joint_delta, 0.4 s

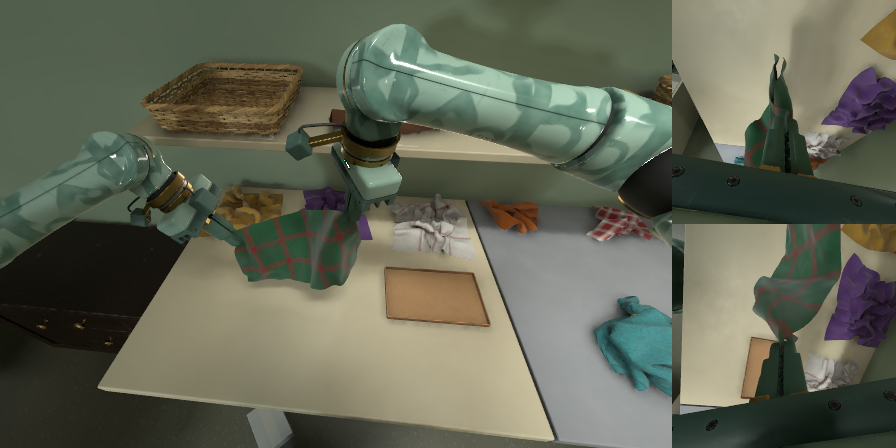R joints 99 14 -80 98 125 -114 4, 447 12 1114, 12 11 -99, 88 45 16, 2. L joints 54 61 -47 108 122 -93 -24, 454 240 1018, 8 -52 -85, 100 2 8, 2. Torso joints 368. Base. Head 6 46. Camera 136 8 1406, 69 7 -72, 10 -100 0

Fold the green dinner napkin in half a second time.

R454520461510428529587503 L566486442527439405607498
